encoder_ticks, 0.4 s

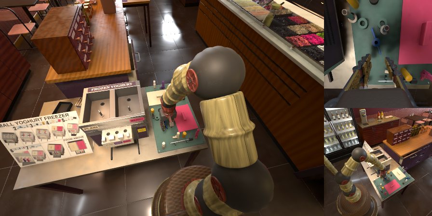R joints -7 7 36 110 1 27 3, 467 52 70, 0 0 -100, 5 -100 0, 42. Torso joints 132. Base. Camera 47 177 888, 57 -12 -81, -21 -98 0
1973,2122,2458,3298,2054,2358,2088,42,132,0,0,2048

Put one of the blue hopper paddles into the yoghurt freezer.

1974,2143,2440,3263,2052,2391,2083,42,132,0,0,2048
